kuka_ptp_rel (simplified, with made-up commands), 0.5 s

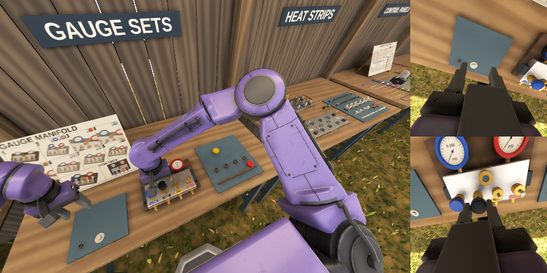R joints 125 4 54 100 -37 -67 91, 418 31 116, -1 -1 -100, 3 -100 1, 34. L joints 127 72 52 121 67 99 -155, 427 306 143, 0 0 -100, 19 -98 0, 50. Torso joints 785. Base. Camera 124 -31 644, 64 -28 -72, -40 -92 0

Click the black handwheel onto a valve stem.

R: PTP_REL {A1 -0.34, A2 -0.53, A3 -0.34, A4 -0.19, A5 -0.35, A6 0.64, A7 -0.01}
R: GRIP(0.0)
L: PTP_REL {A1 0.01, A2 0.07, A3 -0.02, A4 -0.01, A5 -0.02, A6 0.01, A7 -0.08}
